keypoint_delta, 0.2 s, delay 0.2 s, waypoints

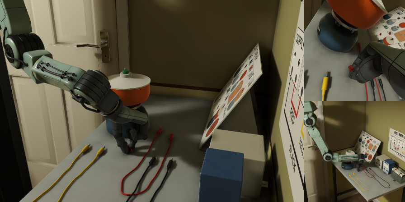R -75 465 758, 0 100 0, 69 0 72, 0, tips 19 42 149, 21 71 151, 8 52 86, -14 48 76. Base. Camera 485, 0 38 92, 100 1 0

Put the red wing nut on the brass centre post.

R500489501502500502496500496t501511496i502489496m500500494r500501495 B500500501
